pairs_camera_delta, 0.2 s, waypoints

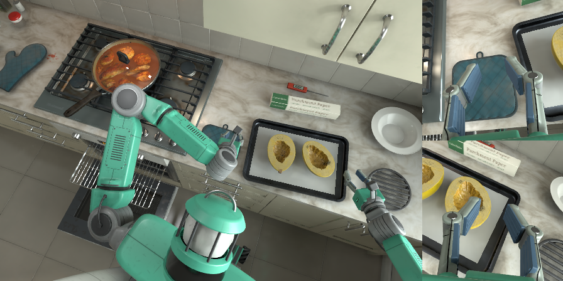R 504 120 994, -8 -66 75, 100 -8 3, 32. L 82 -16 1036, 23 -41 88, 96 26 -13, 32. Base. Camera 2067, 0 -39 -92

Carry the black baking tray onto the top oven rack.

R: position x=+25 y=+4 z=+19 rotation rx=-4.0 ry=+2.9 rz=+8.5 | L: position x=+36 y=+26 z=+18 rotation rx=+1.5 ry=-0.5 rz=-0.9 | base forward=+0 left=+0 turn_left=+0.0
